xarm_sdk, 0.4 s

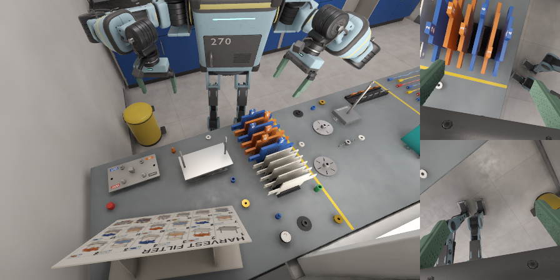R 420 -291 239, 0 0 -100, 0 -100 0, 110. L 428 183 268, 15 -35 -92, -92 -40 0, 110. Base. Camera 998 -59 726, -57 -5 -82, -3 100 -4
right.set_servo_cartesian([419.8, -290.7, 239.1, -179.7, 0.0, 0.1])
right.set_gripper_position(850)
left.set_servo_cartesian([427.6, 183.1, 268.1, -179.9, -22.4, -66.5])
left.set_gripper_position(850)
base.move(0.0, 0.0, 0.0)

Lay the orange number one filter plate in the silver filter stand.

right.set_servo_cartesian([419.3, -289.6, 239.6, -179.8, 0.0, 0.1])
left.set_servo_cartesian([427.3, 184.4, 268.1, -179.9, -22.5, -66.4])
base.move(13.2, -27.8, -1.2)
